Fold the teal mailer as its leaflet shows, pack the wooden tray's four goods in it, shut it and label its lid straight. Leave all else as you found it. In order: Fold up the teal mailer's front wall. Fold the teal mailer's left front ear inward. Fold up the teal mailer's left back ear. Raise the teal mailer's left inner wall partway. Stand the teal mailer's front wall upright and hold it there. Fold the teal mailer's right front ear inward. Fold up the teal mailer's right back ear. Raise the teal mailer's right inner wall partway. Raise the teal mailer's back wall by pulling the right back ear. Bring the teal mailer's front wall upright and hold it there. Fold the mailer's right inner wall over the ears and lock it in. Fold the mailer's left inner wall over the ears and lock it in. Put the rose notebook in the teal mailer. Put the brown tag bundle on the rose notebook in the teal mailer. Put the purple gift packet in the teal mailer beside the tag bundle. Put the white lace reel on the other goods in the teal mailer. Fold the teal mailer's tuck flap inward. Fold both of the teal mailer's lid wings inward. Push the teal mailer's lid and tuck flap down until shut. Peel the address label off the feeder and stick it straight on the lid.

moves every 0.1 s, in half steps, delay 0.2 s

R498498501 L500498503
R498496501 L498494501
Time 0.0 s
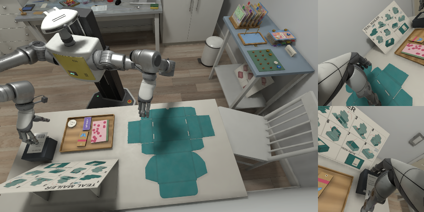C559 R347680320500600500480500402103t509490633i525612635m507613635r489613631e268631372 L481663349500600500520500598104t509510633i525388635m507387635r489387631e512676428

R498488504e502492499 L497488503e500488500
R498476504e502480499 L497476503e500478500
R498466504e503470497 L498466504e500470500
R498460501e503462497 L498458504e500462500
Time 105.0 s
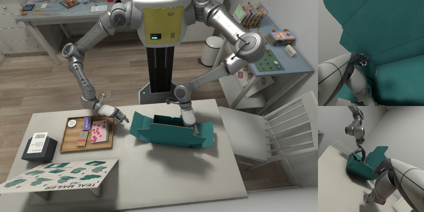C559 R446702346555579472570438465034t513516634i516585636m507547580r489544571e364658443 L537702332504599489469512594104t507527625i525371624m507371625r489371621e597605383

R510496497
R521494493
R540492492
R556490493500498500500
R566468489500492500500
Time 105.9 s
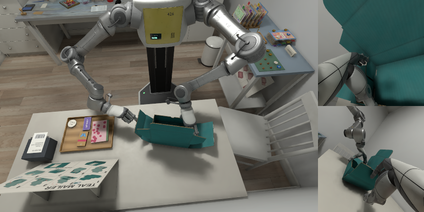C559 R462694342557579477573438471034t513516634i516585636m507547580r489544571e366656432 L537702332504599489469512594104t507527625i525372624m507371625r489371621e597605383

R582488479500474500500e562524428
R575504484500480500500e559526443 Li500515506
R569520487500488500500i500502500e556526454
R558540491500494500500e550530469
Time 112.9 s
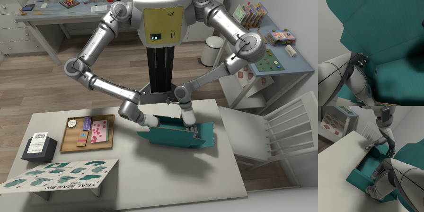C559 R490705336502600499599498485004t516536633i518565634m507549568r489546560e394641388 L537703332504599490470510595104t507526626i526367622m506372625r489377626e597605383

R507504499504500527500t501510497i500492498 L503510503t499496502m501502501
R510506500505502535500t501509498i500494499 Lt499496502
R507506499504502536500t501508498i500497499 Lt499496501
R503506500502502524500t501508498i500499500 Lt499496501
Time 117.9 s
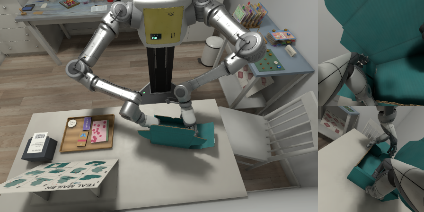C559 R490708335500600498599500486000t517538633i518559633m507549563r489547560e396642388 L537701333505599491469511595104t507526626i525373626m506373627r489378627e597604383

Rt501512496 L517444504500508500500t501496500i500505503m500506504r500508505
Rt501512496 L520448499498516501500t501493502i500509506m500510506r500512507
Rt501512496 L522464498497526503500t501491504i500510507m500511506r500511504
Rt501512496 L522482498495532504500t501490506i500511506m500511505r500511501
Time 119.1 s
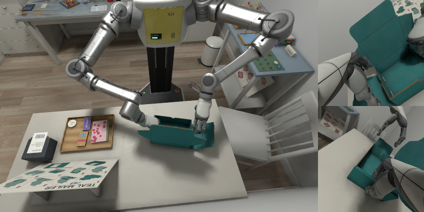C559 R490708335500600498599499486000t517538633i518559633m507549563r489547560e395642388 L548684333493598484523517596097t509509633i525395635m506395635r489394631e623592400

Rt501512496 L522492495495536507500t500499500i500501500m501500500
Rt501512496 L522492495495536504500t500493501i500502500m500501500
Rt501512496 L522494498495536504500t500503498i500495499m500498500
Rt501512496 L520494496495536507500t500502499
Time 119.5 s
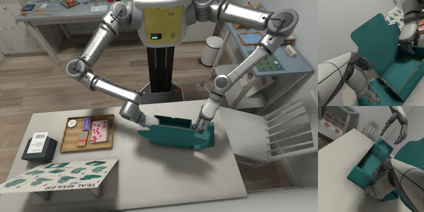C559 R490708335500600498599499485000t517538633i518559633m507549563r489547560e395642388 L553682332485597483546522586087t510501635i525399636m507397635r489394631e633595408

Rt501512496 L522494495495534507500
Rt501512496 L522492495495534504500m500499500
Rt501512496 L520492496495536504500
Rt501512496 L520492496495536504500
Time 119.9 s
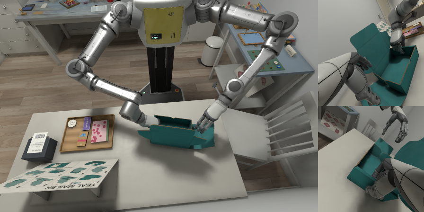C559 R490708335500600498599500485000t517538633i518559633m507549563r489547560e395642388 L557680331478596484566527570090t510502634i525396635m506396635r489394631e638601413

Rt501512496 L520492496497534505500
Rt501512496 L519492495497534505500e496528493
Rt501512496 L519492495495536504500
Rt501512496 L520492496495536504500
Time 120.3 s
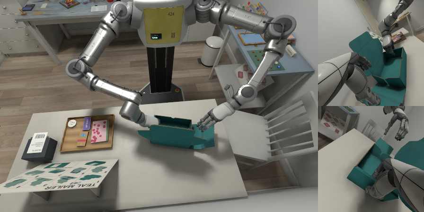C559 R490708335500600498599500485000t517538633i518559633m507549563r489547560e395642388 L562678331471595488581531549091t510502634i525396635m506395635r489394631e640605415

Rt501512496 L517492496495534504500
Rt501512496 L517494496495532504500
Rt501512496 L509496498497520503500
Rt501512496 L502498499
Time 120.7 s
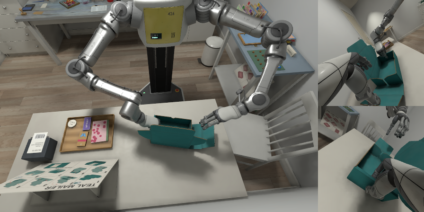C559 R490708335500600498599500485000t517538633i518559633m507549563r489547560e395642388 L566677330465593492590535525091t510502634i525396635m506395635r489394631e638609412

Rt501512496
Rt501512496 L498498501502500499500
Rt501512496
Rt501512496 L497500500
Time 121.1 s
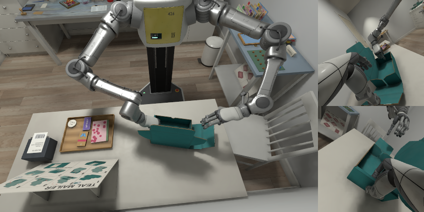C559 R490708335500600498599500485000t517538633i518559633m507549563r489547560e395642388 L567676330464593493591536519091t510502634i525396635m506395635r489394631e636611410

Rt501512496
Rt501512496
Rt501512496 L497498503
Rt501512496 L495496504
Rt501512496
Rt501512496
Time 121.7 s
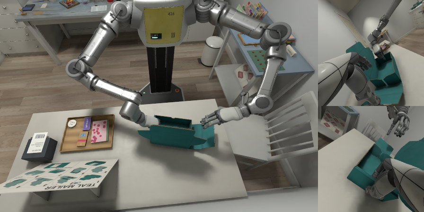C559 R490708335500600498599500485000t517538633i518559633m507549563r489547560e396642388 L567676330465593494591536519091t510502634i525396635m506395635r489394631e636610410

Rt501512496
Rt501512496
R495516504t502518494i502488495m500500505
R495510504t503528488i504478489
R495504507503496500500t503529487
R492504509503484500500t503530487i504476488
R492504512500474500500t503529487i505475488m500499503
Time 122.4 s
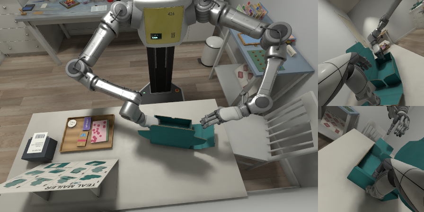C559 R490707335500600499599500486000t517539633i518559633m507549564r489547560e395642388 L566676330465593494591536519091t510502634i525396635m506395635r489394631e636610410

R491504515500468500500t503529487i505475487
R491506515503472500500t503528487i505474486
Rt503528487m500500502
R495508504t503528487
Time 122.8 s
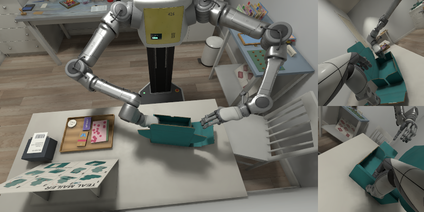C559 R489707337500600499600500505000t517540633i518560634m507549565r489547560e396640387 L567676330465593494591536519091t510502634i525396635m506395635r489394631e637610411

R495516504500498500500t502528487
R495520504t502528487
R495520504t502528487
Rt503529486i505475487
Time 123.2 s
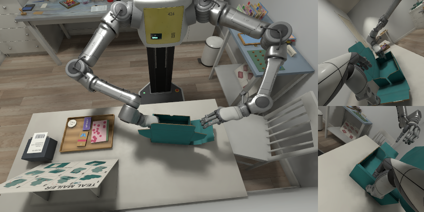C559 R489707337500600498600500508000t517540633i518559633m507549565r489547560e397640387 L567676330465593494591536519091t510502634i525396635m506395635r489394631e637610411

Rt503529486
Rt503529486
Rt503529486
Rt503529487 Lt500502500i498498500m499512498r500505500
Rt503529487 Lt499504500i495495500m499535487r499526496
Rt503529487 Lt499506500i493494500m500552464r499552475
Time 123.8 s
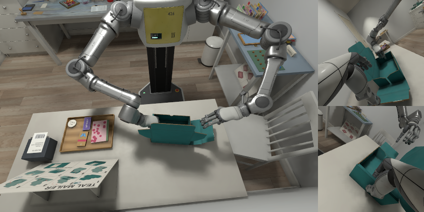C559 R489708337500600498600500508000t517540633i518559633m507549565r489547560e397641387 L567676330465593494591536519091t510503634i525395635m506396635r489394631e636610410

Rt503529486 Lt499505499i494495499m501540455r500553450
Rt503529486 Lm502520461r501532448
Rt503529486
Rt503529487 Lt500501500
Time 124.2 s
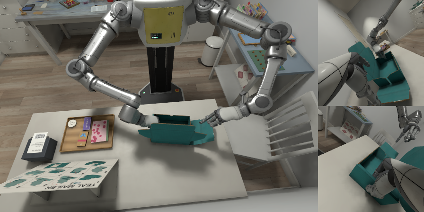C559 R489708337500600498600500508000t517540633i518559633m507549565r489547560e397641387 L567676330465593494591536519074t509509633i517388634m506450593r488454593e636610410

Rt503529487 Lm500501498r500500497
Rt503529487 L506504501500500503500t501494501i500503501
Rt503529486 L528518503498500507500t502490501i500506501
Rt503529486 L548530505498498510500t502488500i500509501
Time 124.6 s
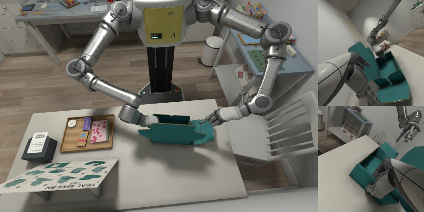C559 R489708337500600498600500508000t517540633i518559633m507549565r489547560e397641387 L567676330464593493591536519074t509510633i517388634m507453581r489457572e636610410

Rt503529487 L555534504497498513500t502490500i500510500
Rt503529487 L553536505497498513500t502490500i500510500
Rt503529487 L553536505497498513500t502490500i500510500
Rt503529486 L553536505497498513500t502490500i500510500
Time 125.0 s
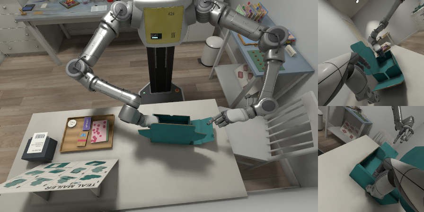C559 R489708337500600498600500508000t517540633i518559633m507549565r489547560e397641387 L576682331457590492588544519053t511496634i517400635m507453580r489457572e639616414

Rt503529486 L551536505497498513500t501496500i500510500
Rt503529487 L544542506498498510500t501496500i500505500
Rt503529487 L531550503498498510500t499500500
Rt503529487 L515558503496498511500t501488499i501511499m500500498r500500498
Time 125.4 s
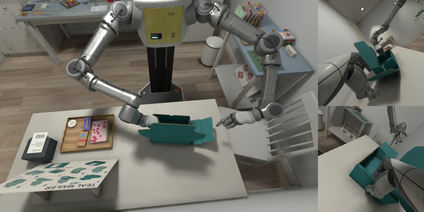C559 R489708337500600498600500508000t517540633i518559633m507549565r489547560e397641387 L588690332449585489583552519037t513486634i517412636m507453580r489457572e640626417

Rt503529486 L500562503496498511500t500501500i500501500m500499500r500500499
Rt503529486 L493554504499498508500t499500500i500502500m500499500
Rt503529487 L493528501t499504500i499495500m500500501
Rt503529487 L496506501500500500500t500501500
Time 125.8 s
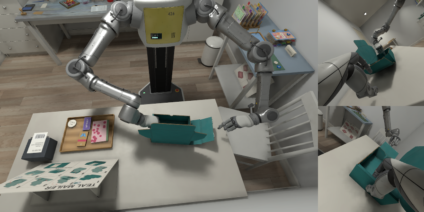C559 R489708337500600498600500508000t517540633i518559633m507549565r489547560e397641387 L591702332442580487578560519030t513482634i517417635m507453580r489457571e636638416

Rt503529487
Rt503529486
Rt503529486
Rt503529487
Rt503529487 L497498500
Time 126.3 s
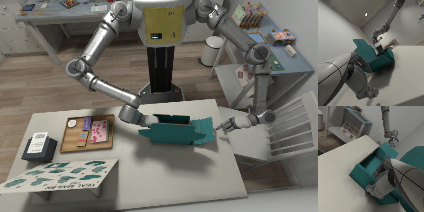C559 R489708337500600498600500508000t517540633i518559633m507549565r489547560e397641387 L590704332441580487577560519034t513484634i516414635m507453580r489457571e635641416

Rt503529487
Rt503529486
Rt503529486
Rt503529487
Rt503529487
Rt503529487 L491496502
Rt503529486 L480492504500498500500
Rt503529486 L460492505
Rt503529487 L444492505
Rt503529487 L443482503500504500500e500484490
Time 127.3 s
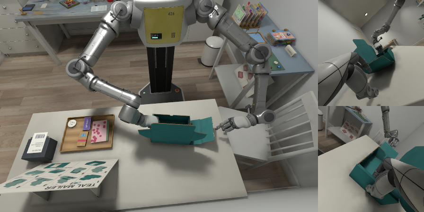C559 R489708337500600498600500508000t517540633i518559633m507549565r489547560e397641387 L588704332441580486577560520034t513484634i516414635m507453580r489457571e635640417

Rt503529487e505502496 L450468500498508501500
Rt503529486 L456458500500508500500
Rt503529486 L456456500500510500500
Rt503529487 L439458498500516500500
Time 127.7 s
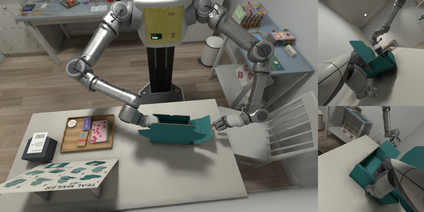C559 R489708337500600499600500508000t517540633i518559633m507549565r489547560e397640386 L577700333441580488578561517034t513484634i516414635m507453580r489457571e636637416

Rt503529487 L418458495500522500500
Rt503529487 L411470496500528500500
Rt503529486 L414486496501528502500
Rt503529486 L421506498501522502500
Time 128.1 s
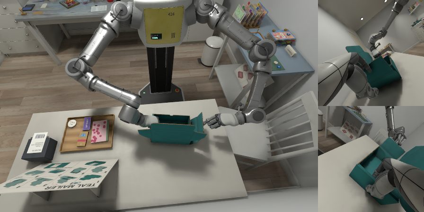C559 R489708337500600499600500508000t517540633i518559633m507549565r489547560e397639386 L565691333440580494579560509034t513484634i516415635m507453580r489457571e633632410

Rt503529487 L428520500500514500500i500499501
Rt503529487 L440538503
Rt503529487 L451550504
Rt503529486 L465544505500500487500
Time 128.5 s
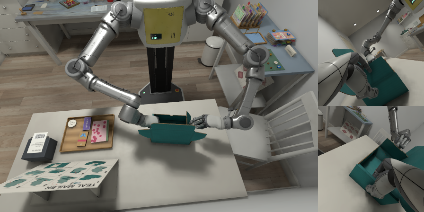C559 R489708337500600499600500508000t517540633i518559633m507549565r489547560e397639386 L548691333439579505579561496034t513484634i516415635m507453580r489457571e622634401

Rt503529486 L478528508498500473500
Rt503529487 L484514506498500463500i500499500
Rt503529487 L487510503497500461500i500500499
Rt503529487 L488508502497502461500t500498500i500504499
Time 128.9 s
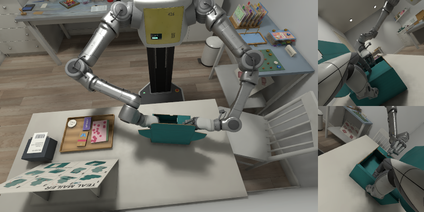C559 R489708337500600499600500508000t517540633i518559633m507549565r489547560e397639386 L540700334447585505584553495034t513484634i516414636m507453580r489457571e618636398

Rt503529487 L490508500497502461500t500493499i501508499m500500498r500500499
Rt503529486 L493510501498500463500t500493500m500500497r500499498e469438469
Rt503529486 L494510499498500463500t500493500i501506500e463442468
Rt503529487 L497510500499500467500t500493500i500505500m500500498e464452475
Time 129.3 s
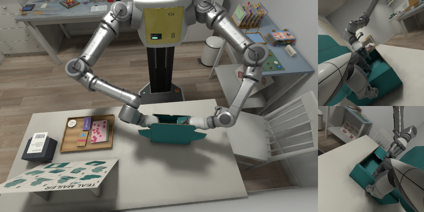C559 R489708337500600499600500508000t517540633i518559633m507549565r489547560e397639386 L539703334473596503596527493032t513483634i516417635m507453580r489457571e616624394

Rt503529487 L498510501498500476500t500494499i500506499r500500499e471470480
Rt503529487 L502506499499500483500t500493499i500505500
Rt503529487 L503504500500500487500t500494499i501506500
Rt503529486 L503502497500500490500t499495500
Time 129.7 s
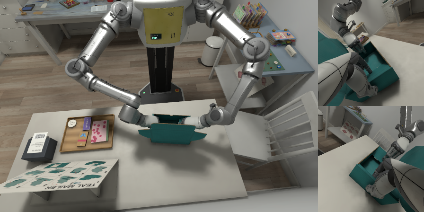C559 R489708337500600499600500508000t517540633i518559633m507549565r489547560e397639386 L539705334495600501600505493025t514478634i516421635m507453577r489456569e610613389

Rt503529486 L503502497500500490500t499495499i500507499
Rt503529487 L502502499500500487500t499495500i500507499
Rt503529487 L502504499499502483500t499496500i500508499
Rt503529487 L502504499499502480500t499496500
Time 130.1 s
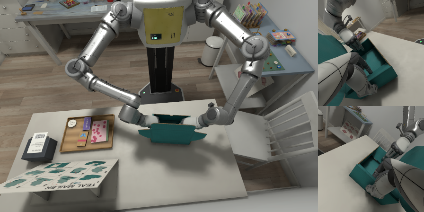C559 R489708337500600498600500508000t517540633i518559633m507549565r489547560e397639386 L540705334503600501600497493020t515474634i517423635m507453577r489456568e607610387

Rt503529486 L502504499498500478500t499496499i501508499
Rt503529486 L502502499498500478500t499495499i501508499
Rt503529487 L500502500499500480500t498496499
Rt503529487 L500502500499500486500t498497499
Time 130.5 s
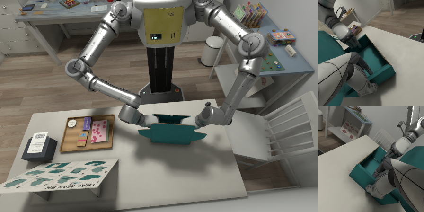C559 R489708337500600499600500508000t517540633i518559633m507549565r489547560e397639386 L541706334517599500598483493015t515471634i517426635m507453577r489456568e600605384

Rt503529487 Lt498497499i500507498
Rt503529487 Lt498495499i500508498
Rt503529487 Lt498494499i501509498m500500499r500500499
Rt503529486 Lt498493499i501509498
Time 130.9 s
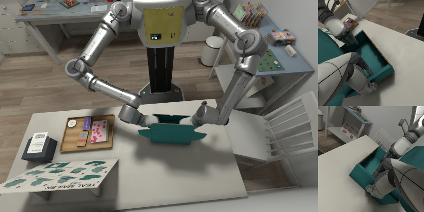C559 R489708337500600498600500508000t517540633i518559633m507549565r489547560e397639386 L542707333527596499596473493011t515469633i517429635m507453577r489456568e595601383

Rt503529486 Lt498492498i501511497m500500499r500500499
Rt503529487 Lt498490498i501512497m500500499r500500499
Rt503529487 Lt498489497i502514496
Rt503529487 Lt498488497i502515496m500500499r500500499
Rt503529487 Lt498486496i502516495
Rt503529486 Lt498485496i502517495m500500499r500499499
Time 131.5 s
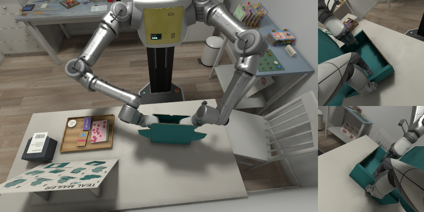C559 R489708337500600498600500508000t517540633i518559633m507549565r489547560e397639386 L542707333527596499596473493009t516468633i517431635m507453575r489456567e595601383

Rt503529486 Lt498483495i503517494
Rt503529487 Lt498482494i503518494m500499499r500500499
Rt503529487 Lt498481494i503519494
Rt503529487 Lt498480493i503520493m500500499r500500499
Rt503529487 L501500502500500500500t498479493i503521492m500500499
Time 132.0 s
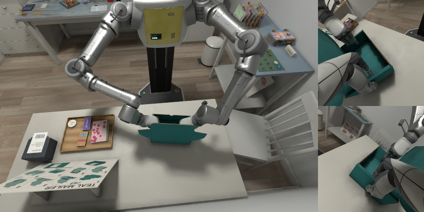C559 R489708337500600498600500508000t517540633i518559633m507549565r489547560e397639386 L542707333527596499596473493009t516467634i517432635m507452573r489455565e595601383

Rt503529486 L503500500502500512500t499478492i504522491r500499499
Rt503529486 L507498499502500527500t498477492i504523491
Rt503529487 L510500500502500537500t498475491i504523491m500500499r500500499
Rt503529487 L511500501502498537500t498475491i504524491
Rt503529487 L508500501502498524500t498474490i504524490r500500499
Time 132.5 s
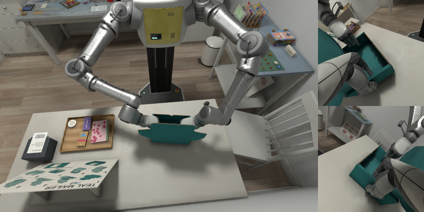C559 R489708337501600498600500508000t517540633i518559633m507549565r489547560e397639386 L542706333518598500598482493007t516467633i517434634m507452572r489455564e601605384

Rt503529486 L503502500500500510500t498474490i505527488m500500499
Rt503529486 Lt498474490i506530487
Rt503529487 Lt498473490i506530486r500500499
Rt503529487 Lt498472489i506531486m500499499
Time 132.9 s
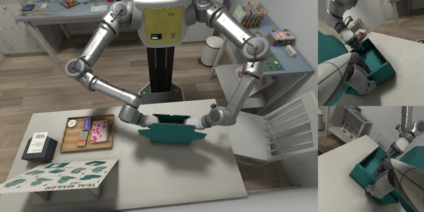C559 R489708337500600498600500508000t517540633i518559633m507549565r489547560e397639386 L543706333499600501600501493005t516464633i517434635m507453571r489455563e609613388

Rt503529487 Lt498471488i506531485r500499499
Rt503529486 Lt498470487i506532484
Rt503529486 Lt498470486m500500499
Rt503529487 Lt498469486r500500499
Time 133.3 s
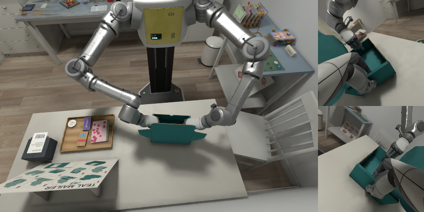C559 R489708337500600499600500508000t517540633i518559633m507549565r489547560e397639386 L543706333499600501600501493003t516463633i517437634m507452570r489454562e609613389

Rt503529487 Lt499466485i505526486
Rt503529487 Lt499466484i505527485
Rt503529486 Lt499465483i505527484m500500499
Rt503529486 Lt499466483i506528484
Rt503529487 Lt499466483r500499499
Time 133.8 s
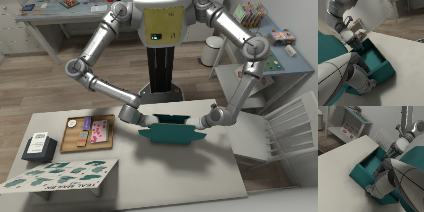C559 R489708337500600499600500508000t517540633i518559633m507549565r489547560e397639386 L543706333500600501600500493000t517461632i518442633m507451568r489454561e609613389

Rt503529487 Lt499466483
Rt503529487 Lt499466483
Rt503529486 Lt499466483i506528483
Rt503529486 Lt498466483
Rt503529487 Lt498466483
Rt503529487 Lt497468485i505527485
Rt503529487 L500502503t496474489i504521489
Rt503529486 L504502502500500497500t495479492i503517492
Rt503529486 L503508500t494482493i502514493
Rt503529487 L501514502t493485494i502514494
Rt503529487 L501520502t493487495i502513495
